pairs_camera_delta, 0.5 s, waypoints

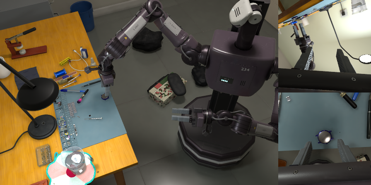R -173 -16 1337, -12 69 71, -37 -69 61, 56. L 155 95 1142, -99 -7 12, -14 42 -90, 52. Camera 1065, -5 -64 -77

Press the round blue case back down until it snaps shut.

R: position x=+11 y=-21 z=-21 rotation rx=-3.9 ry=-6.9 rz=+11.4 grip=+25 | L: position x=+0 y=+1 z=+0 rotation rx=+0.1 ry=+0.0 rz=-0.1
